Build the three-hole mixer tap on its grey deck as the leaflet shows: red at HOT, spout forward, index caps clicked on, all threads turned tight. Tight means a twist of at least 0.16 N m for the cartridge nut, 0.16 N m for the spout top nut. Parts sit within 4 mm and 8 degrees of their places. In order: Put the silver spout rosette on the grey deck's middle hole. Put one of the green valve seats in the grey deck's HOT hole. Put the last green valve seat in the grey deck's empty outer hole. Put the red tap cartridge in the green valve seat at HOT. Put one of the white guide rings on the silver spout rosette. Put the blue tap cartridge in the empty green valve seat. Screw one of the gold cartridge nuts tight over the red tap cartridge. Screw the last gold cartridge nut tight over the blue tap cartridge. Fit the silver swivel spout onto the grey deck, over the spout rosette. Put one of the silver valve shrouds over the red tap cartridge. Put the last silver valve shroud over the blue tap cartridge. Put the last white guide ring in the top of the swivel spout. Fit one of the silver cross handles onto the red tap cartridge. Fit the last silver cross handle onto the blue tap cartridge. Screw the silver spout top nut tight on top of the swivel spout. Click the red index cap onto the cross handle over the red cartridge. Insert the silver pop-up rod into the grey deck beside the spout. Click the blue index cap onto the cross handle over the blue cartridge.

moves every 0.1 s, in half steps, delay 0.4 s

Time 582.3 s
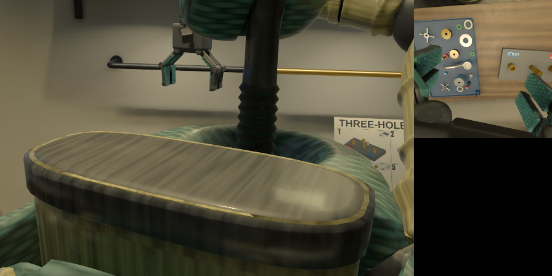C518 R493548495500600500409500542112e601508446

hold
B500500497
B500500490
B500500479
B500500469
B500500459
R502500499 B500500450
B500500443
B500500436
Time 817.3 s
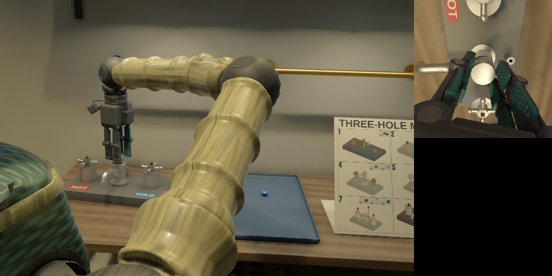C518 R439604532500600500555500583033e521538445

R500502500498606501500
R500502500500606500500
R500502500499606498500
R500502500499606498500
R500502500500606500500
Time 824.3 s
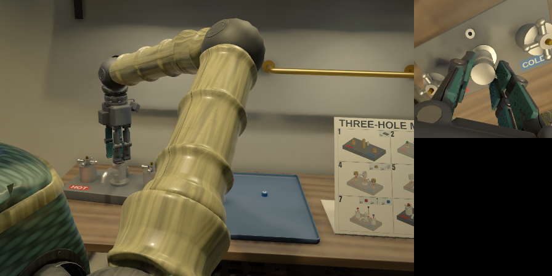C518 R439605532500600500552501415034e512521440

R502502499497538499500
hold
hold
R502502499500500500515
hold
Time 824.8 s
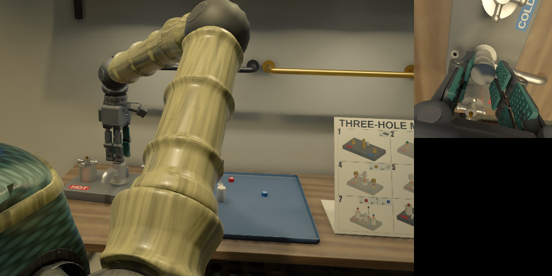C518 R439605532500600500470500404034e505513437

hold
hold
R497498499500496500500
R496498499500476500500
R498498501500452500500
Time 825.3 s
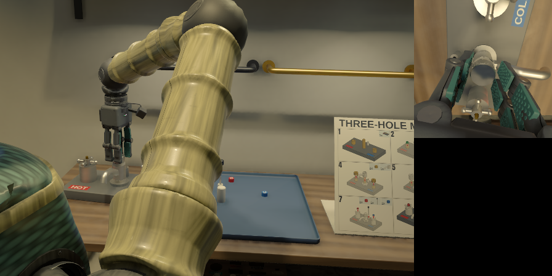C518 R439605532500600500464500407048e504513437

R500498500500426500500
R500496500500406500500
R500496500500396500500
R498498501500396500500
R502500499500396500500
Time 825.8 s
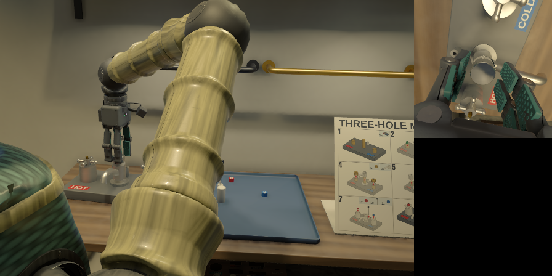C518 R439605532500600500482500402049e506515438

R502500499500394500500
R499500498500394500500
R498500501500396500500
R498500501500394500500e513526508
R500500500500394500500
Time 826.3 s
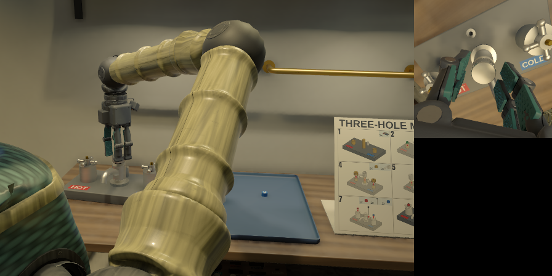C518 R439604532500600500569500428049e514524441

R499500498500394500500
R499500498500396500500
R500500500500394500500
R500500500500394500500
R500500500500394500500
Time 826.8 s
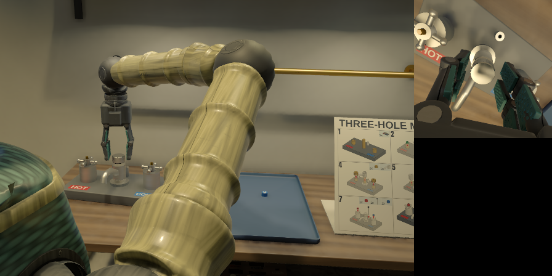C518 R439604532500600500598500520049e519532444

R500500500500396500500
R500500500500396500500
R498500501500396500500
R500502500500394500500
R499504498500396500500
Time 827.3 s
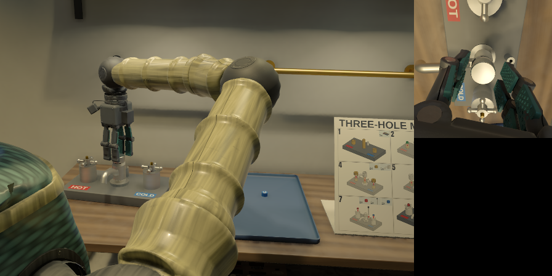C518 R439604532500600500536500593049e522540446

R499502498500414500500
R500502500500434500478
R500500500500462500500
hold
hold
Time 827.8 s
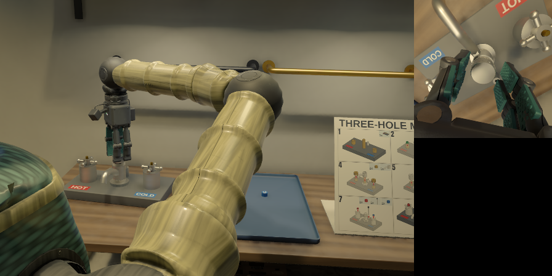C518 R439605532500600500443500582049e524547447

R499498498500504500500
R499500498500524500493
R499500498500550500500
R500500500500574500500
R500500500500594500500
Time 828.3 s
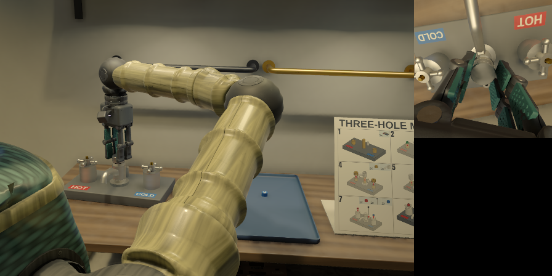C518 R439605532500600500420500559033e524548448

R500502500500602500500
R500502500500602500500
R500502500499602498500
R500502500499602498500
R500502500500602500500
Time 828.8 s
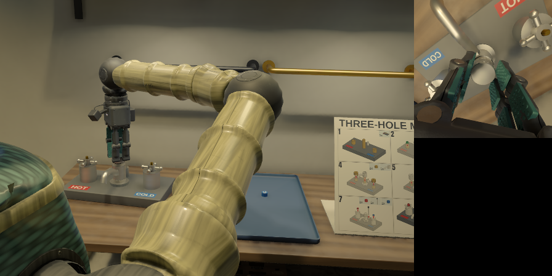C518 R439605532500600500461500592033e524545447

R500502500500606500500
R500502500500608500500
R500502500500608500500
R500502500500606500500
R500502500500608500500
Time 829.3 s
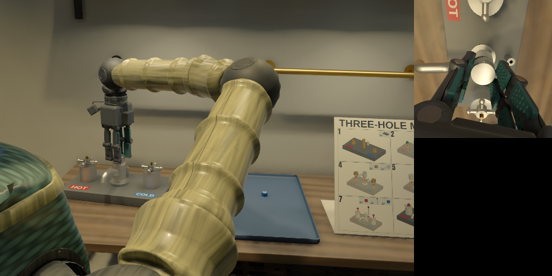C518 R439605532500600500553500585033e522539445

R500502500498608501500
R500502500498608501500
R500502500500606500500
R500502500500606500500
R500502500499608498504
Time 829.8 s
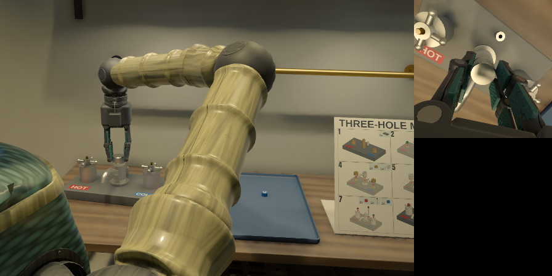C518 R439605532500600500600500500033e518531443

R500502500499610498500
R500502500499610498500
R500502500499596498500
R500502500500576500500
R500500500500546500500
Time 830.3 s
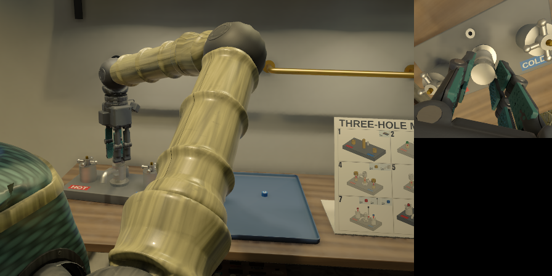C518 R439605532499600500553500415033e513522441

R500500500
hold
hold
R500500500500516500500
R502500499500530500500
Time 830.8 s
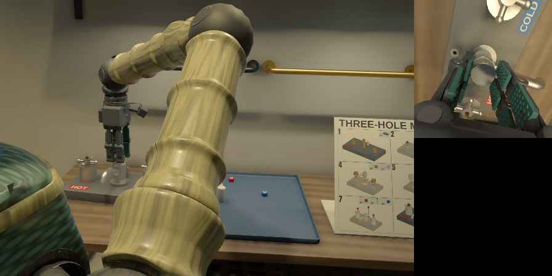C518 R439605532500600500480500402034e507516438

R502500499500524500500
hold
R500500500499504498500
hold
R500500500500502500510
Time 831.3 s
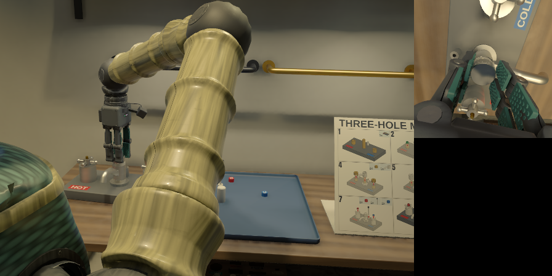C518 R439605532499600500469500405034e506514438

R500500500500502500509
hold
hold
R497498499
R500488500
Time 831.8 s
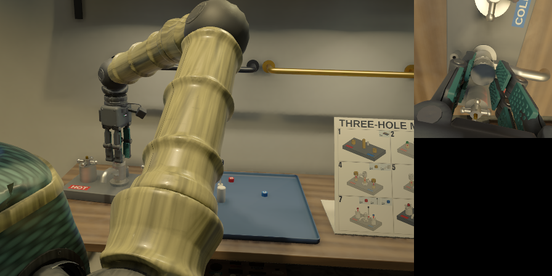C518 R439606532500600500466500406036e505514438

R504476501500496500500
R520462504500484500500
R543458509500468500497
R568476515500454500500
R582502517500442500495
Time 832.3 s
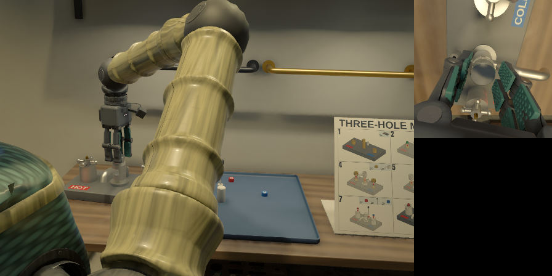C518 R439605532500600500465500406043e505514438

R589520519500434500500
R591530520500434500500
R593536520500432500500
R593540520500432500496
R593542520500432500500
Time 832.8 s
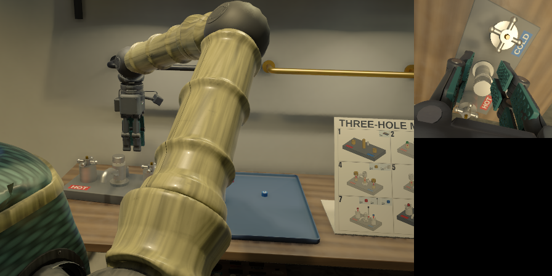C518 R452598535500600500499500400037e515516436

R590540518500432500500
R593540520502432499497
R593542520502432499495
R591540520500432500500
R589538521499436498500
